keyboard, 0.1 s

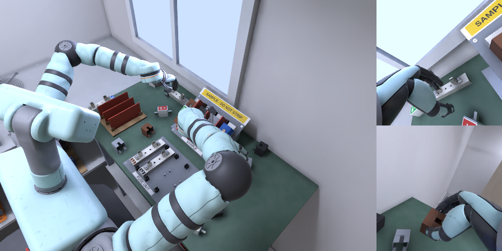R 164 650 442, 49 85 18, 67 -24 -70, 33, tips 13 16 104, 18 61 105, 3 62 105. L -76 695 798, 3 100 6, -49 6 -87, 42, tips 12 -12 105, 18 -66 106, 4 -66 105. Base. Camera 803, 0 76 66, 100 0 0

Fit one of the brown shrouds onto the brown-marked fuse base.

R> a25 r2 w3 l1 x15 L> d2 f6 w15 e4 x1
